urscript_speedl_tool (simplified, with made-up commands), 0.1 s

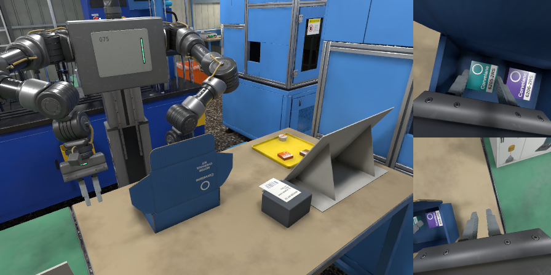R -335 470 614, 16 95 -27, -86 0 -52, 19. L -71 597 778, 19 93 -32, -86 0 -52, 56. Base. Camera 633, -2 43 90, 100 4 0

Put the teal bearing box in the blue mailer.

right: speedl(in_tool([0.000, 0.000, 0.000, 0.00, 0.00, 0.00]), a=5)
right: rq_move(210)
left: speedl(in_tool([-0.006, -0.002, 0.024, 0.00, 0.00, 0.00]), a=5)
left: rq_move(152)
set_base([0.000, 0.000, 0.00])
